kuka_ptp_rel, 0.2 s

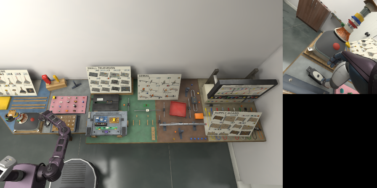R joints 68 4 -82 59 87 -51 -32, 535 137 845, -1 0 -100, 19 98 0, 41, tips 13 13 104, 20 66 105, 5 66 105, -9 34 56, -18 33 50. Torso joints 665. Base. Camera 16 -737 2472, 43 -2 -90, -2 -100 1

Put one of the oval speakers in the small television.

PTP_REL {A1 -3.27, A2 -2.00, A3 0.27, A4 -4.98, A5 -0.37, A6 2.20, A7 -4.40}
GRIP(41.6)
